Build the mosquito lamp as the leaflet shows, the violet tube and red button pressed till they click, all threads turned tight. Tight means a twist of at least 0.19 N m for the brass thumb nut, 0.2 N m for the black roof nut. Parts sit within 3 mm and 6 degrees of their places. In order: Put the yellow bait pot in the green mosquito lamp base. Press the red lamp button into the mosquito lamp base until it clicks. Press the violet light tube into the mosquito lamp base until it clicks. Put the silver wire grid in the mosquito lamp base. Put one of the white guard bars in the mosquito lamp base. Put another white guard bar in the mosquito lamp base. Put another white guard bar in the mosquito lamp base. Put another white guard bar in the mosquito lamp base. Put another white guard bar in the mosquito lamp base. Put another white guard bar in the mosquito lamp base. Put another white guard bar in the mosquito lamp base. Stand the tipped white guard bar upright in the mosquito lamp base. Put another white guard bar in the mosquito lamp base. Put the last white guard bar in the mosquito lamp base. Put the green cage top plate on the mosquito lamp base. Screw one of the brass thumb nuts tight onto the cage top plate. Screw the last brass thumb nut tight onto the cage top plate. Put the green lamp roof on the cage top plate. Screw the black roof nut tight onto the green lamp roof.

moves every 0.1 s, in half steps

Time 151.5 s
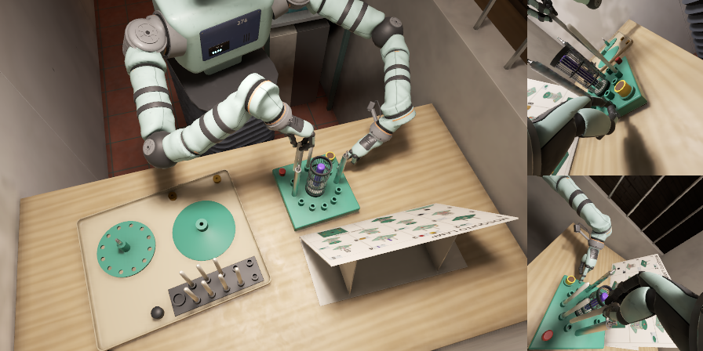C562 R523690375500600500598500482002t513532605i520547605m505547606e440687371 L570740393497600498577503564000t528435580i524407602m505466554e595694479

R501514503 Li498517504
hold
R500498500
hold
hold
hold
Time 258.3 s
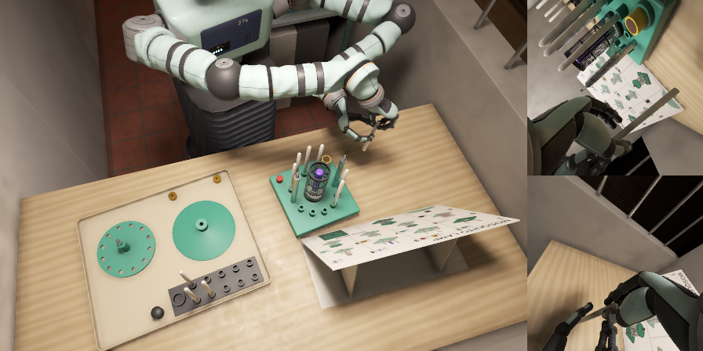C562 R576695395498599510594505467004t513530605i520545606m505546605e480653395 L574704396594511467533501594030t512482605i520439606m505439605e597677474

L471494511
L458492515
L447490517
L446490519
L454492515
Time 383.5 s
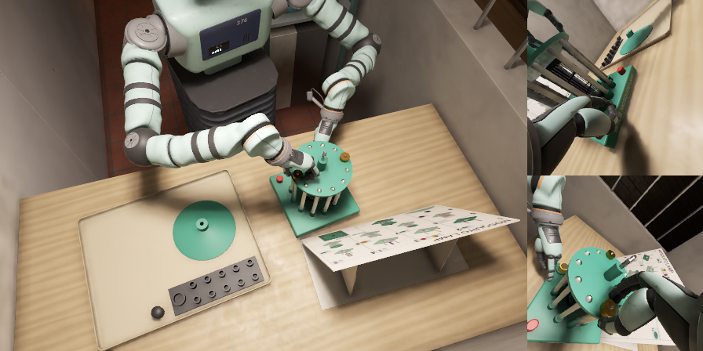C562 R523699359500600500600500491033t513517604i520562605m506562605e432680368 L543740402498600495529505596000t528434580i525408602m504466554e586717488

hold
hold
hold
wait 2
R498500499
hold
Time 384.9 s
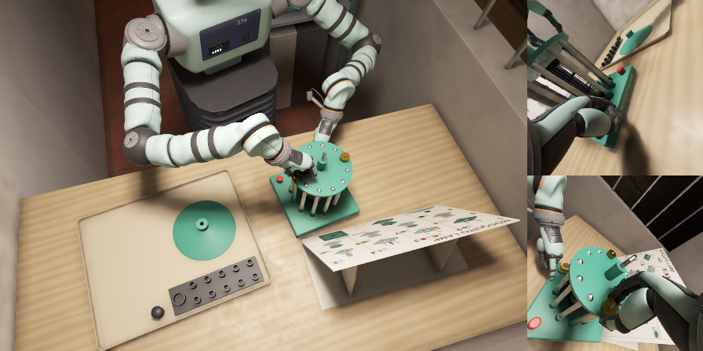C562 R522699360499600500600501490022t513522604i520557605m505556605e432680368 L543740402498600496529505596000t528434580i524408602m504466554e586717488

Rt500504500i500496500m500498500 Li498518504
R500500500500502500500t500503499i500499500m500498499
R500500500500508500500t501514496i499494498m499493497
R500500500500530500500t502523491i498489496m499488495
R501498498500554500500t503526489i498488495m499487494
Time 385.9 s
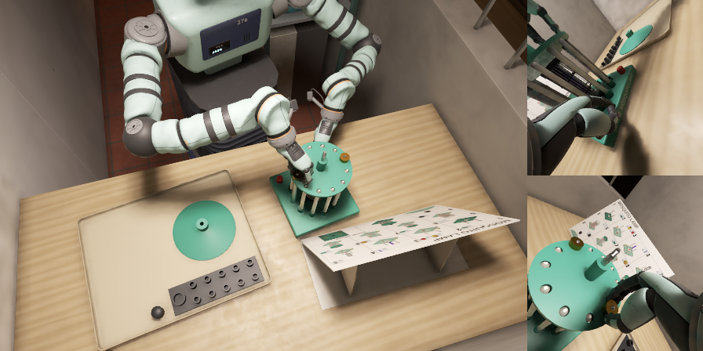C562 R523699360499600501561501421015t507526603i521551604m507555605e435668368 L543740402498600496529505596000t528434580i524406601m504466554e586717488

R497498497497580501500t512525490i497492497 Li497520505
R497498497497580501500 Li497521505
R499498497500574500500t515525490i497490496
R500496500500546500500e535474515
Rt516525489m499489495
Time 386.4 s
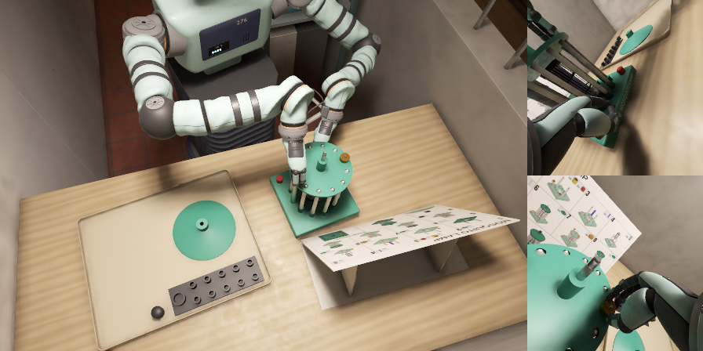C562 R521699359500600500502500400011t506528603i521553605m505549603e447657372 L543740402498600496529505596000t528434580i523407602m504466554e586717488

Ri497487495m500493497
Li499520504
Li500520504
hold
Rt514523490i498485495
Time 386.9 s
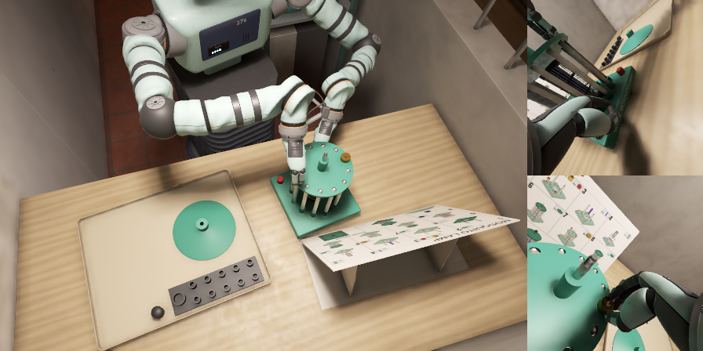C562 R522699359500600500501500400010t509529603i520554605m505548603e448657372 L543740402498600496529505596000t528434580i523408602m504466554e586717488

R502498501500500500500 Li500520504
hold
Ri497484494m499499500
Ri497483493m500502502
Rt511518492i497486494m500499499 Li500521504
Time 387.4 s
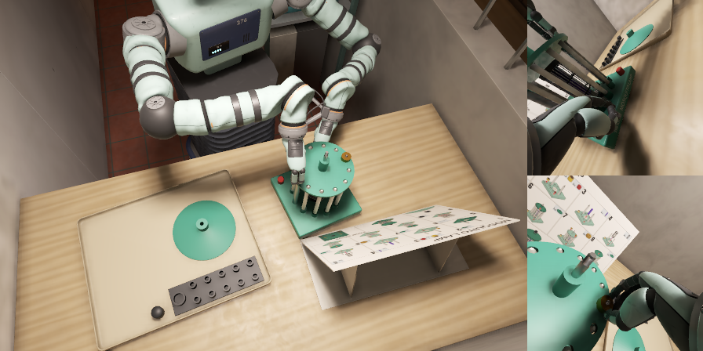C562 R521699359500600499501499400007t511530603i520555605m505544602e447657372 L543740402498600496528505596000t528434580i523408602m504466554e586717488

R504498501t505508498i499494499m500499499
R506498502501502503500t500499500i501500500 Li501521504
R506498502501504503500t500499500i501501500m500501500
R506498502502504501500t501499500i500501500m500503500
Rt501498500i500502500
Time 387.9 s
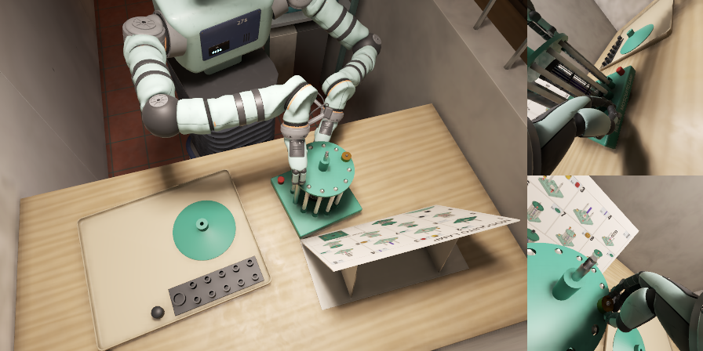C562 R522699359499600500498500400011t509527603i520557606m505544600e449656373 L543740402498600495528505596000t528434580i524408602m504466554e586717488

Rt502495500i500504500m501507501
Rt503490501i500508500m501516504
Rt503489501i500505500m501520504
Rt502494501i500501500m500517504 Li499520505
R499498502500498500500m500505501
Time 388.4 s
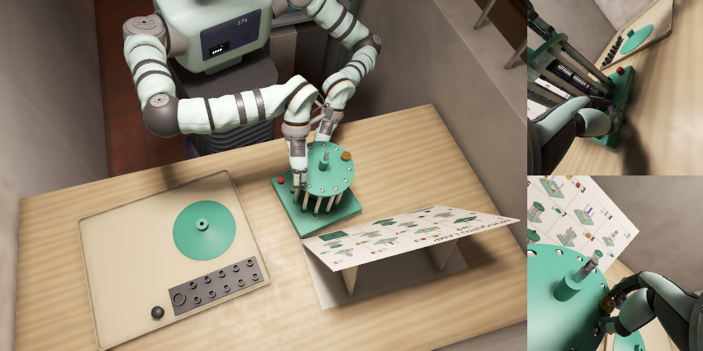C562 R523699360499600500498500400035t513516604i521563606m506565605e449656373 L543740402498600495528505596000t528434580i525408602m504466554e586717488

R502498501500474500500m500498500
R504500499500446500500
R505500498503432499500m500498500 Li498519504
R505498498503428499500 Li498520504
R503498497500426500500 Li498519504
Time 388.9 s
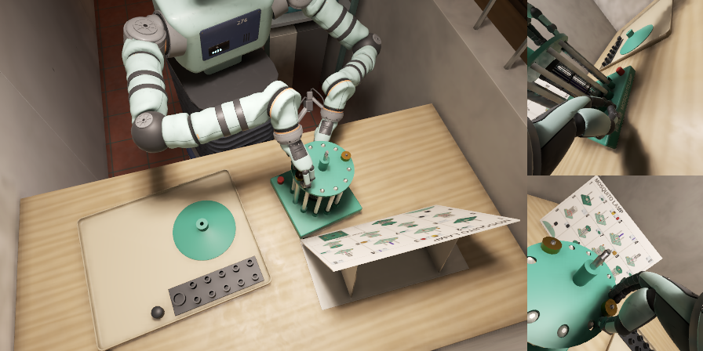C562 R524698360500600501551501414033t513516605i521562606m506562605e440666369 L543740402498600495529505596000t528434580i525408602m504466554e586717488

R501500498500426500500 Li498519504
R500500500501428498500
R500500500501430498500
R498498499500452500500
R498498499500480500500
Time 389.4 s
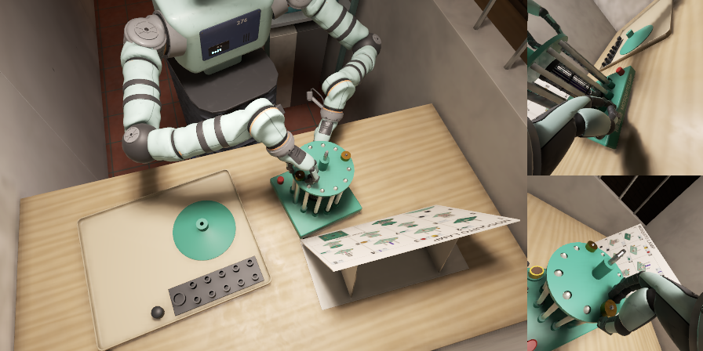C562 R524698359500600500589500454033t513516605i521562606m506562605e432675368 L543740402498600495529505596000t528434580i525408602m504466554e586717488

hold
Li497518503
Rt500502500i499497500m500499500
R500500500500502500500t500505500i499494500m500495500
Ri500494500
R501500498499502502500t500505500i500494500m500495500 Li498519504
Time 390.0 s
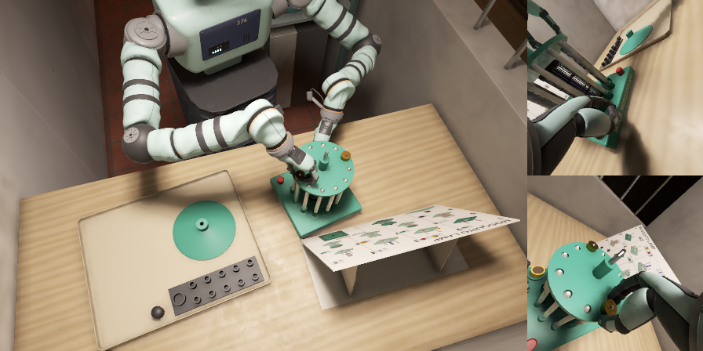C562 R524699359500600500589500454025t513520605i520557606m506558605e432676368 L543740402498600496529505596000t528434580i524408602m504466554e586717488

R501498498499504502500t500505500i500494500m500495500
R500498500500504500500i500494500m500495500
R500498500500504500500t500499500i500499500m500495500 Li497520504
Rt500504499i499496499m500499500
R498500499500504500500t501516495i498491497m499494497
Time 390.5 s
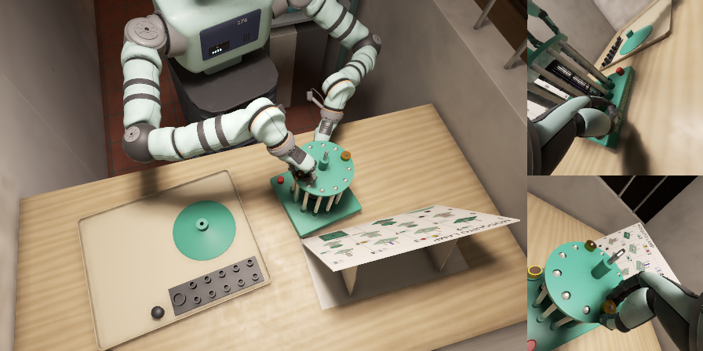C562 R524698359500600500587500451020t513521605i520553606m506554606e433675368 L543740402498600495529505596000t528434580i524408602m504466554e586717488

R498500499500522500500t502526491i498487495m499490495
R500498500500546500500t503528489i498485494m499488494 Li497520505
R500498500500560500500t504528489i498485494m499487494
R501498498500568500500t505522492i497488496m500490496 Li497519505
R499498497500572500500t507520493i497490497
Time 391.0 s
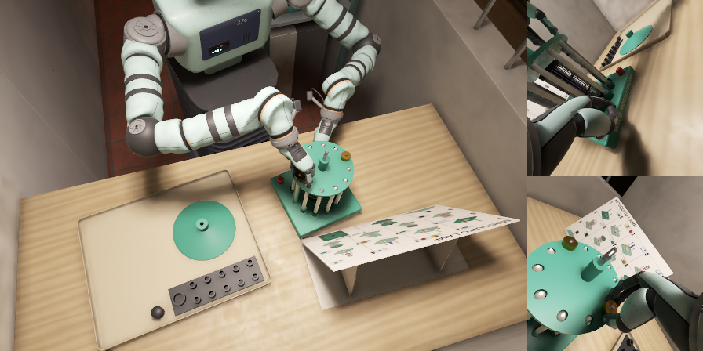C562 R524699360500600500559500419015t508525604i522551605m505553605e437668369 L543740402498600496529505596000t528434580i524408602m504466554e586717488

R499498497500572500500t509523491i496488496m500489495
R499498497500572500500t512525490i496486495m499488495 Li498519504
R502498501500570500500t513526489i497485494m499488494
R502498501500548500500t515526489
Rt517526489i497485494
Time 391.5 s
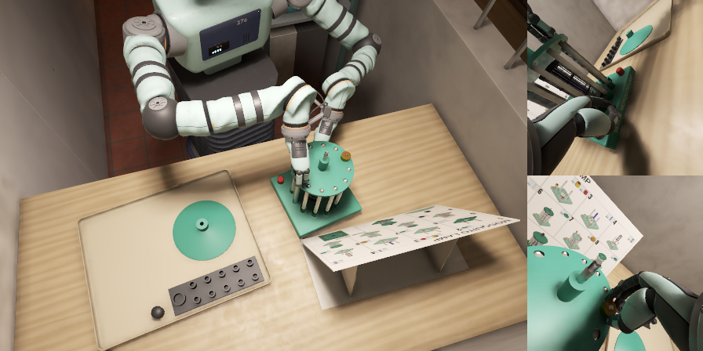C562 R524699359500600500503500400011t504527603i522551605m505551604e449657373 L543740402498600495529505596000t528434580i524408602m504466554e586717488

hold
Li498518504
Rt517522491i495486494m500491496
R502498501502502501500t508509498i498494498m500496499
R502498501502504501500t500499500i501500500m500501500 Li499517504
Rt500499500i500501500e504504501
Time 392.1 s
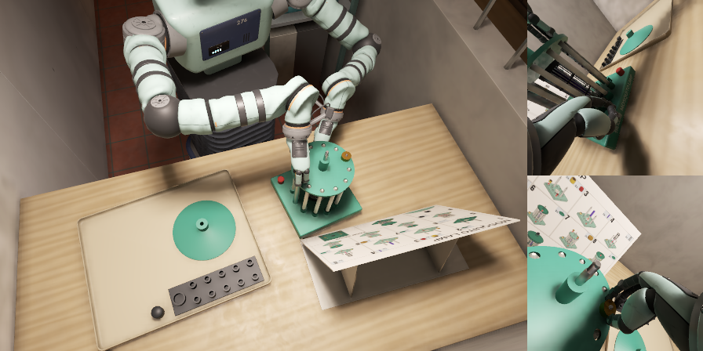C562 R524699359500600500500500400013t503526603i523551605m505551604e449657373 L543740402498600495529505596000t528434580i524408602m504466554e586717488

R501498503500504500500t501498500i500502500m500502500
R499494502500500500500t501498500i500502500m500502500
R500490500502496501500t502496500i500504500m500504500
R494482498502494501500t506489501i499511499m500512500
R485474495500494500500t507487501i498514499m500516500
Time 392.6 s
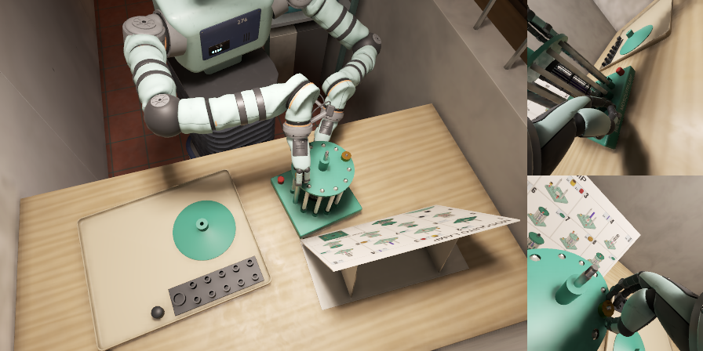C562 R524696359500600500502500400025t505520603i523558605m505558605e449656373 L543740402498600495529505596000t528434580i524408602m504466554e586717488

R462490488500486500500t506490502i498510500m500510501 Li499517503
R438516484500476500500t504495501
R421534478500470500500e403554473
R415542476502468501500t502500500i499500500
R413548475502468501500 Li498518504
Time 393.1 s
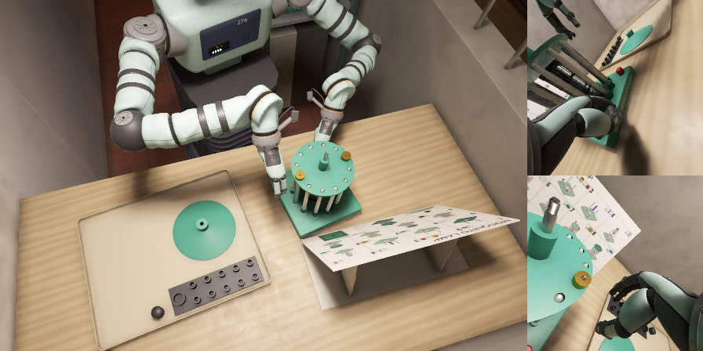C562 R509700355500600500521500402045t512511605i521568605m505568605e427665368 L543740402498600495529505596000t528434580i524408601m504466554e586717488

R415548476502468501500 Li498518504
R415548478502468501500 Li498519504
R415546478500468500500
R415546476500466500500
R415548476502466501500
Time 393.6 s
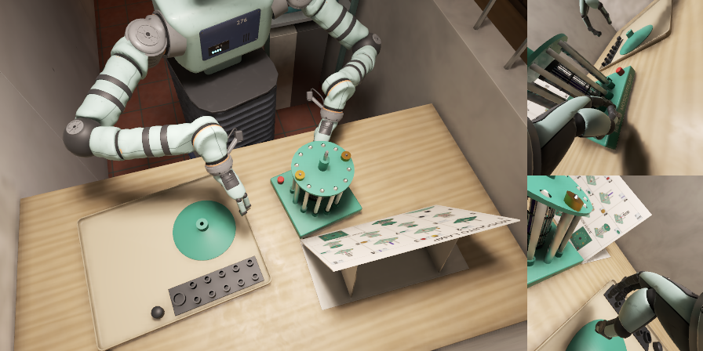C562 R483715348500600500553500415045t513511605i520568605m505568605e396675373 L543740402498600495529505596000t528434580i524408602m504466554e586717488

R418546479502468501500 Li498519505
R423542478500470500500
R435536481500474500500 Li498518505
R446530485500478500500 Li498517504
R461522490500484500500
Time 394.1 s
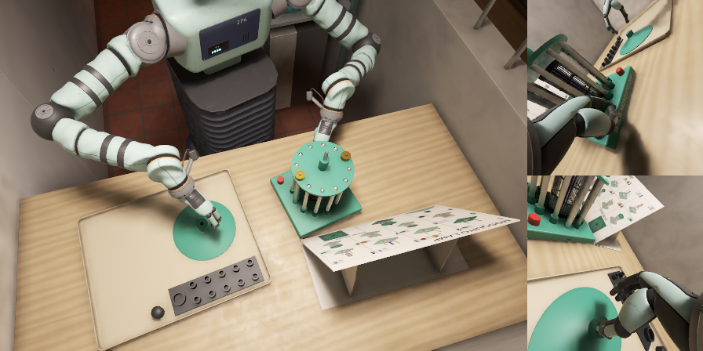C562 R463726343500600500574500433045t513511605i520568605m505568605e376674383 L543740402498600495529505596000t528434580i524408602m504466554e586717488

R473514492500490500500
R487506495499494502500
hold
hold
hold
hold
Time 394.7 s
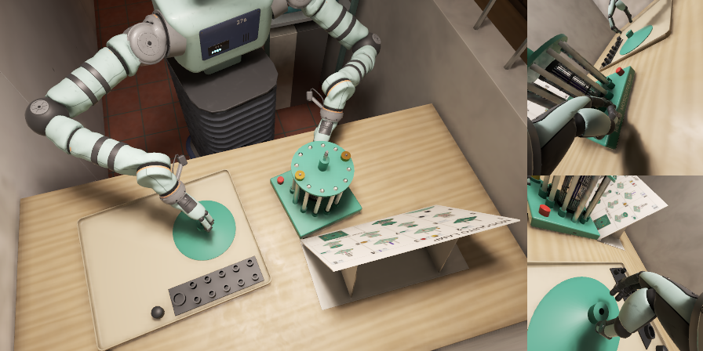C562 R459728341500600500577500436045t513511605i520568605m505568605e374673385 L543740402498600495529505596000t528434580i524408602m504466554e586717488

R502498501502500501500 Li498517504
R503498503
hold
R502500501
Li498516503
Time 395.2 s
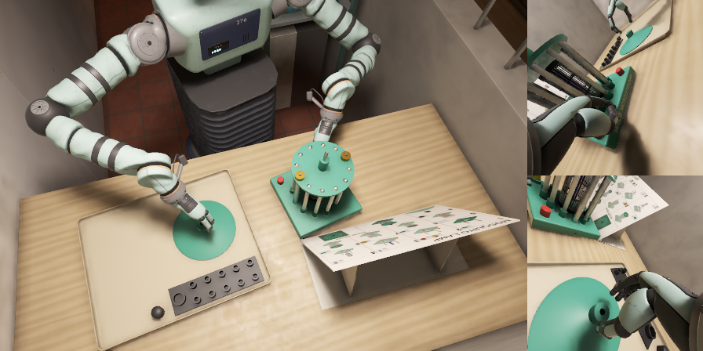C562 R459728342499600501577501436045t513511605i520568605m505568605e374673385 L543740402498600496529505596000t528434580i524408602m504466554e586717488

hold
R503504499t500502500i500499500m500499500
R501520496498500499500t501510499i500495500m500495499
R499532496t500502500i500499500m500499500 Li498517504
R501532498i500499500m500499500
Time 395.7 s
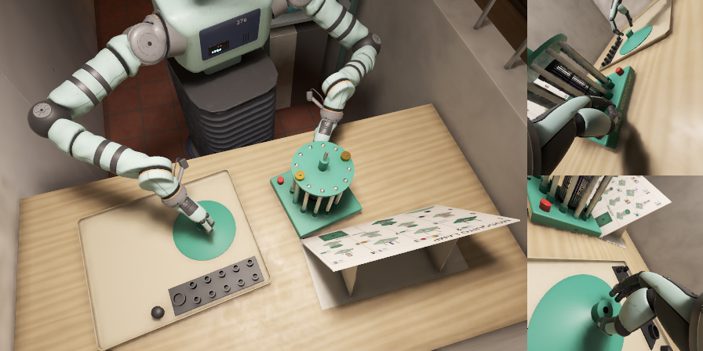C562 R459733341500600500577500436036t513516604i520565605m505565605e375676385 L543740402498600496529505596000t528434580i524407601m504466554e586717488

R502524501i500501500 Li498518504
R502510501
hold
Li498518505
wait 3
R501498498
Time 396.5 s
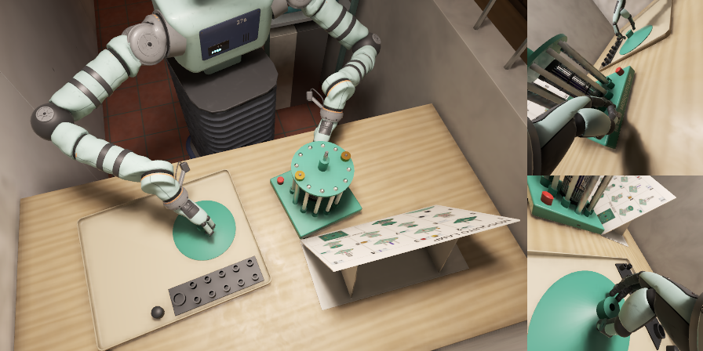C562 R459736341500600500577500436040t513513605i520566605m505566605e375677385 L543740402498600496529505596000t528434580i524407602m504466554e586717488

hold
hold
Rt500502500i500498500m501498500
Rt500505500i500495500m501495500
Rt500505500m500495500
Rt500505500i500495500m500495500
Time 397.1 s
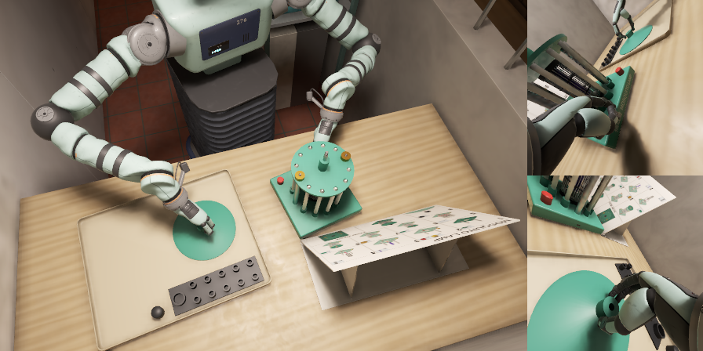C562 R459736341500600500577500436031t513517605i520561605m505561605e375677385 L543740402498600496529505596000t528434580i524407602m504466554e586717488

Rt500504500i500495500m500495500 Li498519504
Rt500504500i500495500m500495500
Rt500499500i500499500m500495500
Rt500503499i500499499m500499499
R502496501t501508498i500497499m500498499
R502476501m500499499
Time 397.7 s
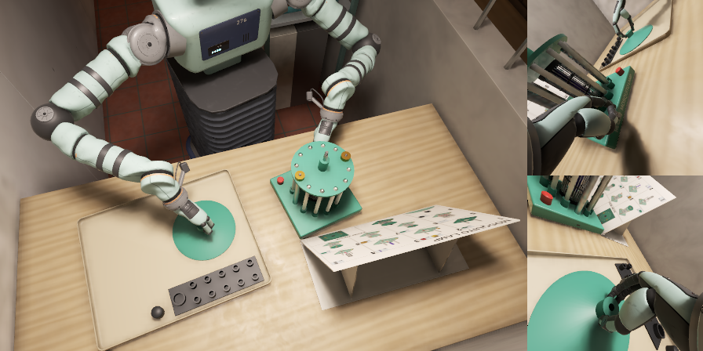C562 R459735341500600500577500436026t513519604i520558605m506558605e375677385 L543740402498600496529505596000t528434580i524408602m504466554e586717488

R502448501t500507499
R502420501t500506499m500497499
R502402501
R504392501t500506499
R509390503
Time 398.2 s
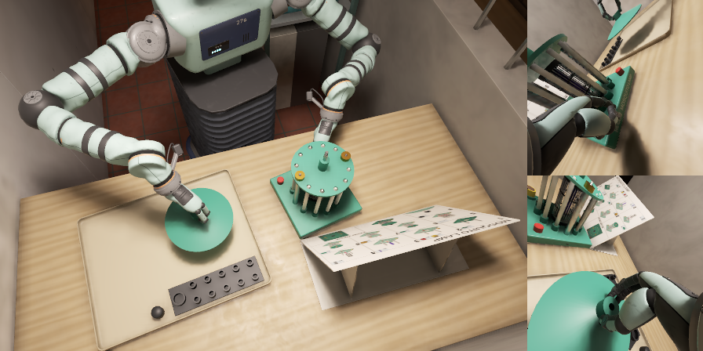C562 R459711341500600500577500436026t513520604i521558605m506558605e374667386 L543740402498600496529505596000t528434580i524408602m504466554e586717488

R521392506500498500500
R535398510
R551406517502496501500
R567416520
R581430523500496500500
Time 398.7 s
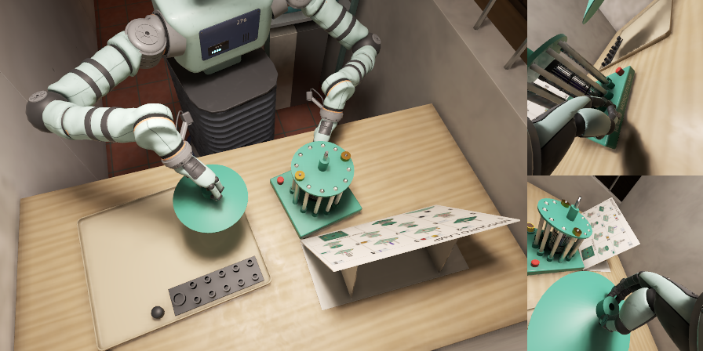C562 R472686345500600500579501439026t513520604i521558605m506558605e383661379 L543740402498600496529505596000t528434580i524408602m504466554e586717488

R590442528498494499500
R594448530501494498500
R595454530501494498500
R597458531498494499500
R597458531498494499500
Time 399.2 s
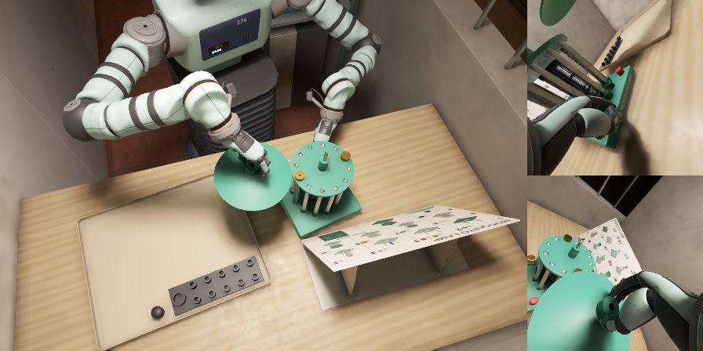C562 R498673353500600500582500443026t513520604i521558605m506558605e408656370 L543740402498600496529505596000t528434580i524408602m504466554e586717488

R597456531500494500500
R595456530500494500500
R595458530499494497500
R595458530499494497500
R594464530501494498500
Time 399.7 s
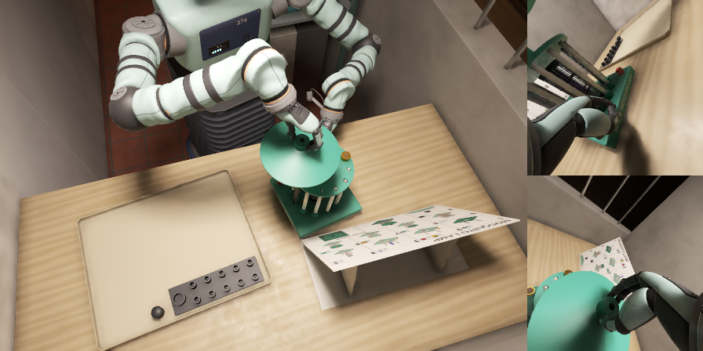C562 R525661361499600500585501448026t513520604i521558605m506558605e435648371 L543740402498600496529505596000t528434580i525408602m504466554e586717488

R590472528501494498500
R571500521499496497500
R546528513499496497500 Li497519504
R522538504
R506534500
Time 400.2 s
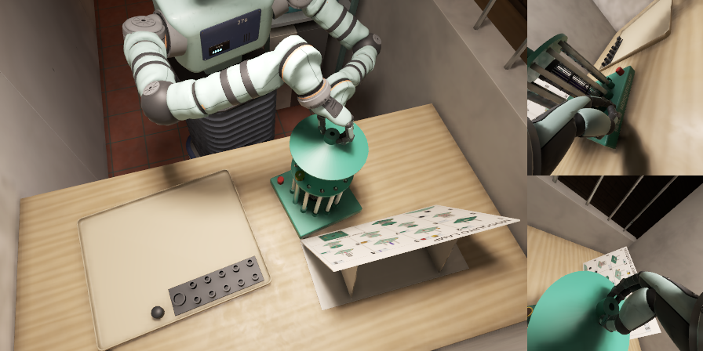C562 R539665366500600500587500451026t513520604i521558605m506558605e450648375 L543740402498600496529505596000t528434580i524408602m504466554e586717488

R500518500
R500506500
hold
hold
hold
hold
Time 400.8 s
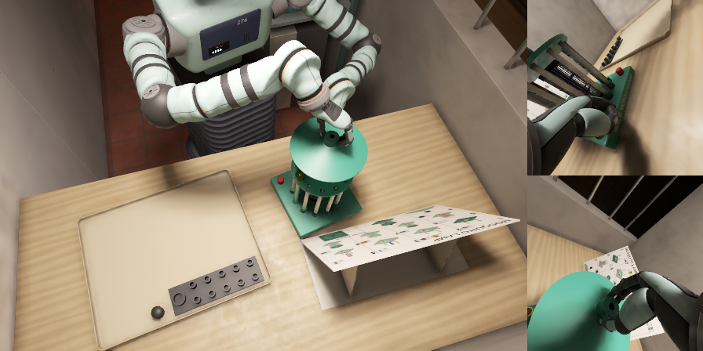C562 R539667366501600500587500451026t513520604i521558605m506558605e450650375 L543740402498600496529505596000t528434580i524408602m504466554e586717488

R498498499
R496498499 Li498519504
hold
hold
hold
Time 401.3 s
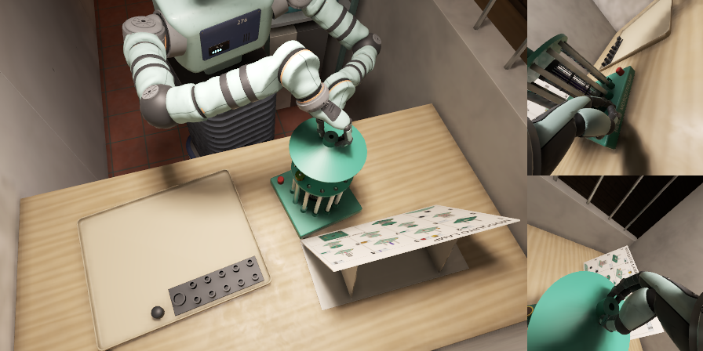C562 R539667366501600500587500451026t513520604i521558605m506558605e449650374 L543740402498600495529505596000t528434580i524408602m504466554e586717488

R503498499t501506499i499496500m500496499
R503500499
R500516500
R500536500
R500548500
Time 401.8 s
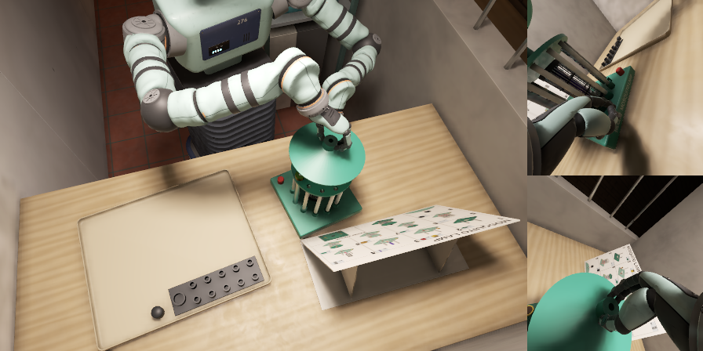C562 R539673366501600500587500451025t513520604i520558606m506558605e449652374 L543740402498600495529505596000t528434580i524408602m504466554e586717488

R498550499 Li498519505
R498550499
R500546500
R500536500
R499526497 Li498518504
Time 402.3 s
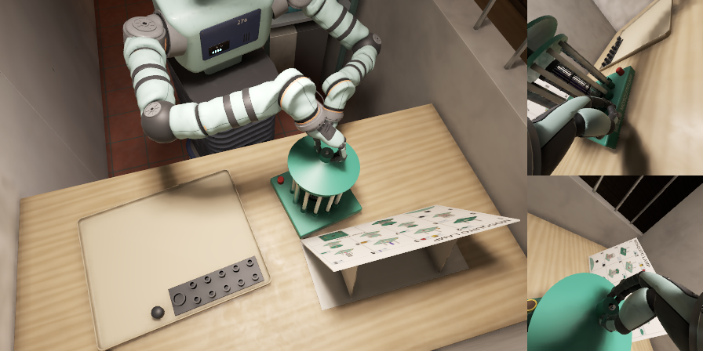C562 R539685366500600500587500451025t513520604i520558606m506557605e447660372 L543740402498600495529505596000t528434580i524408602m504466554e586717488

R500512500
Li498517504
R500500500
hold
Rt500505499i499498499m500498499
R500500500500502500500t500502500i500499500m500499500
Rt500499500i500501500m500501500 Li498517503
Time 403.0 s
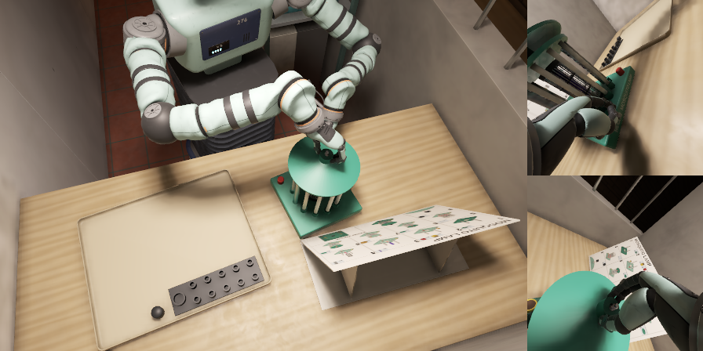C562 R539686366501600500587499450026t513519605i520558606m506558605e447661372 L543740402498600495529505596000t528434580i524408602m504466554e586717488

R499496497t500499500i500501500m500501500 Li498516503
R499488497t500498500i500502500m500502500 Li498517503
R495474496t500498500i500503500m500503500
R488464491500504500500t500495500i500507500m500506500 Li498518504
R471476479500514500500t500494500i500507500m500507500
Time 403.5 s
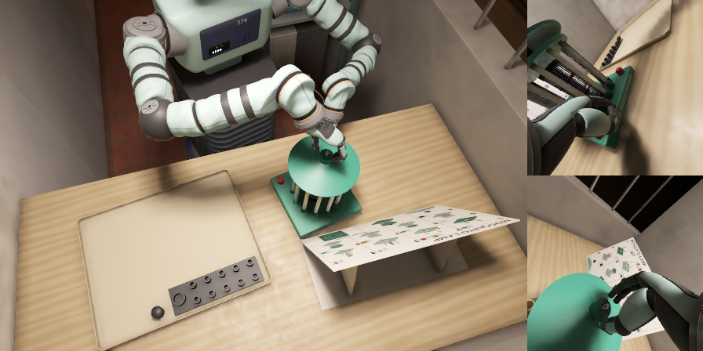C562 R537681364501600500585499448036t513515605i520564606m506563605e446658372 L543740402498600496529505596000t528434580i524407601m504466554e586717488

R452496461500522500500t500496500 Li498519504
R436518449500528500500
R427534444500534500500
R425540443499536502500 Li498518505
R426540441501536503500 Li498518505
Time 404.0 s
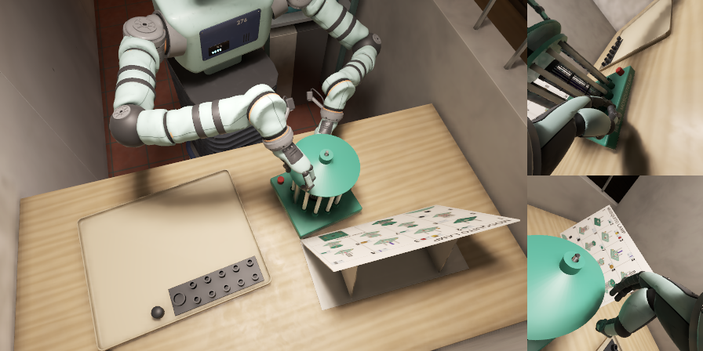C562 R519688350501600500566499425042t513512605i520567606m506567605e431659368 L543740402498600496529505596000t528434580i524408602m504466554e586717488

R426542441502536501500
R426540441500536500500
R424540440499536502500
R425540443499536502500 Li498519504
R427540444499536502500
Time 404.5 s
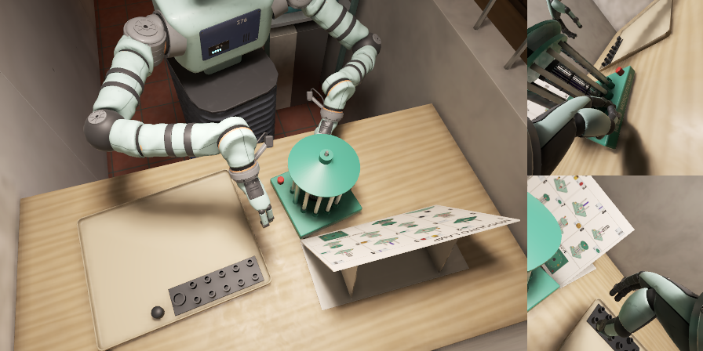C562 R498700334500600500537500407042t513512605i520567606m506567605e416662368 L543740402498600495529505596000t528434580i524408602m504466554e586717488

R426542441500536500500
R426542441500536500500
R427540444499534502500
R427540444499534502500
R427540442499536502500
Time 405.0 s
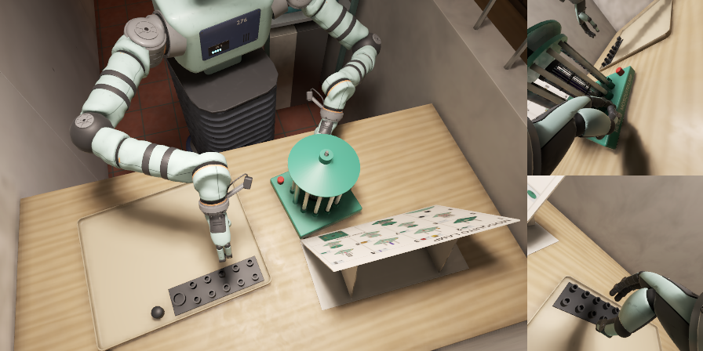C562 R477712318500600500503500400042t513512605i520567606m506567605e407666369 L543740402498600495529505596000t528434580i524408602m504466554e586717488

R426540441499536502500
R427540444500536500500
R427540444500536500500
R425540443499536502500 Li498518504
R427540444499536502500
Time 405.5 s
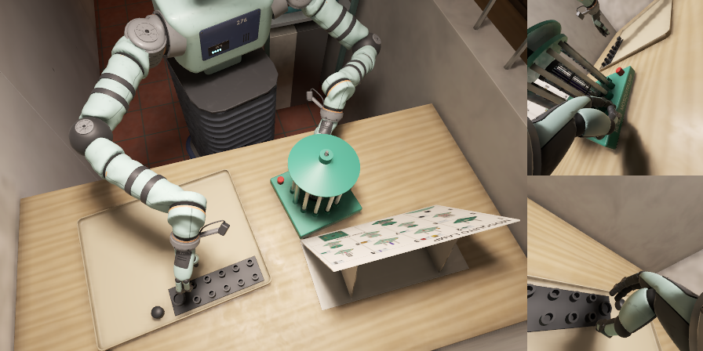C562 R455723302500600501469501405042t513512605i520567606m506567605e404671370 L543740402498600495529505596000t528434580i524408602m504466554e586717488

R429540444497534501500 Li498517504
R431538445497534501500
R434536448500532500500
R444530454500528500500
R456524463497522501500
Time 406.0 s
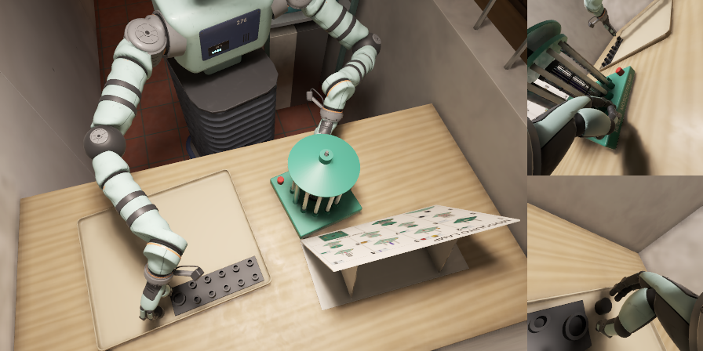C562 R437734287500600501442501418042t513512605i520567606m506567605e409678369 L543740402498600495529505596000t528434580i524408602m504466554e586717488

R469516474497516501500
R480510484499510502500
R492504493499506502500
hold
hold
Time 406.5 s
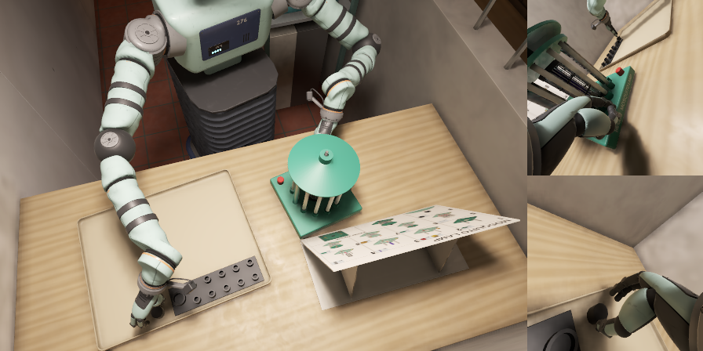C562 R433736284500600500436500423042t513512605i520567606m506567605e414680368 L543740402498600496529505596000t528434580i524408602m504466554e586717488

hold
hold
Li498517504
R503496503
hold
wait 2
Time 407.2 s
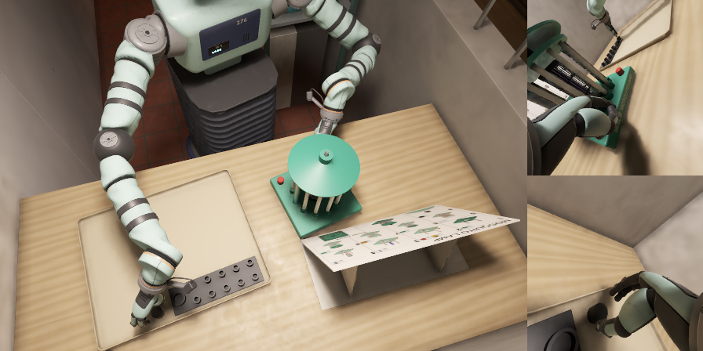C562 R433736284500600500436500423042t513512605i520567606m506567605e414680368 L543740402498600496529505596000t528434580i524408602m504466554e586717488

R503516503
R505532504499500497500
R503532503
R503524503
hold
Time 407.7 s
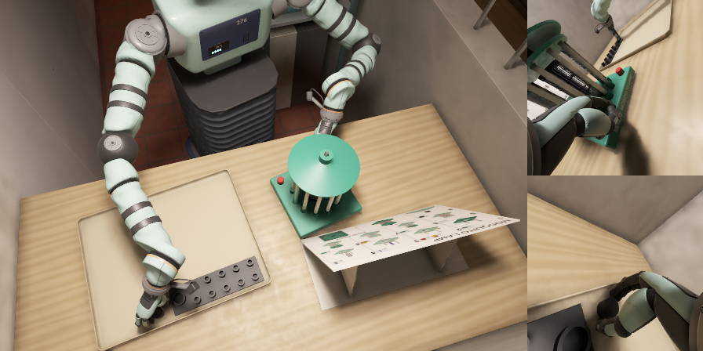C562 R434743285501600500436500423042t513512605i520567606m506567605e415683369 L543740402498600496529505596000t528434580i524408602m504466554e586717488

R501502503
hold
hold
Rt500504500i500497500m500497500
Rt500506500i500494500m500495500
Rt500506500m500495500
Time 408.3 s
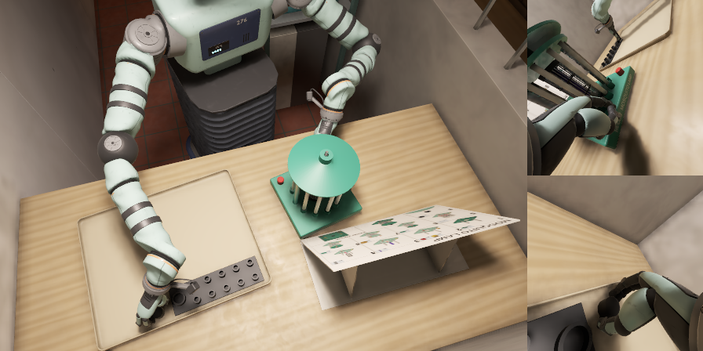C562 R434743285501600500436500423034t513516605i520563606m506563605e415684369 L543740402498600496529505596000t528434580i524408602m504466554e586717488

Rt500505500i500493500m500495500
Rt500504500i500493500m500494500
Rt500504500i500493500m500494500 Li498516504
Rt500499500i500497500m500494500
Rt500503499i500497499m500499499
